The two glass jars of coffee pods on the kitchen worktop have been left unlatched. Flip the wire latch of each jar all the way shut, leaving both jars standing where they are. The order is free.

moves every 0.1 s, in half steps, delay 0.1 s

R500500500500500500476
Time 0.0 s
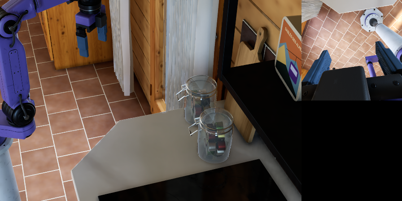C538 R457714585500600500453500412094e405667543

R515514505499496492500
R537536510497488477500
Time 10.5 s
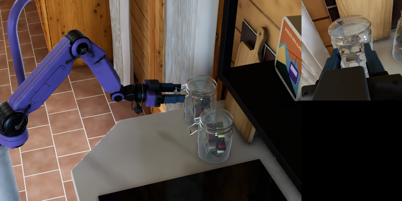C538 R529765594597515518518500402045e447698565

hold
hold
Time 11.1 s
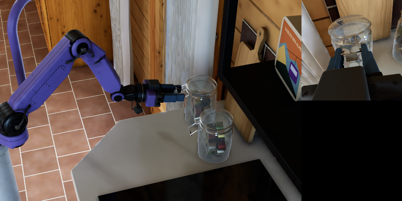C538 R529765594597515518518500402038e447698564

Re484514483
Re485514485
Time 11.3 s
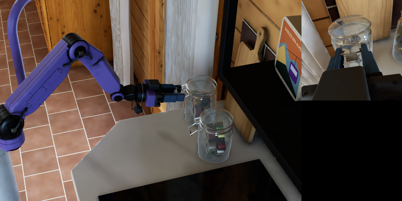C538 R529765594597515518518500402038e445700562

Re485516485
Re483516485
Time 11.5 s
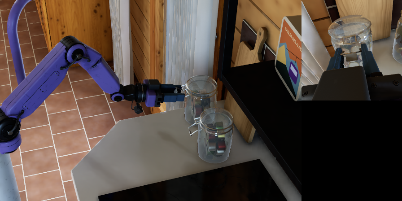C538 R529765594597515518518500402038e443701560

Re483516485
Re483518485
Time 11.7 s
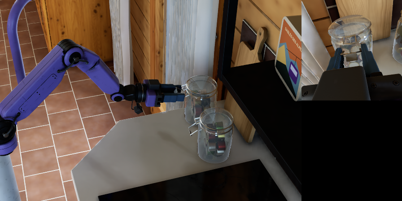C538 R529765594597515518518500402038e441703559

Re481518486
Re482518488
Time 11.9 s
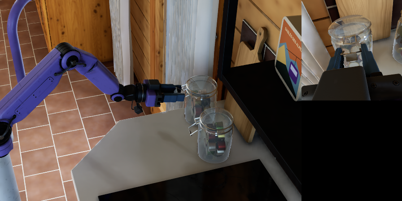C538 R529765594597515518518500402038e439705557

Re482518488
Re482520488
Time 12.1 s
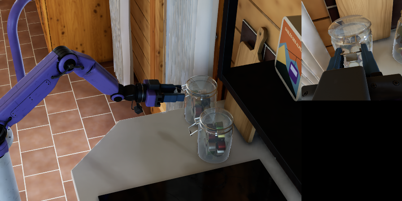C538 R529765594597515518518500402038e437707556

Re481520491
Re481522491
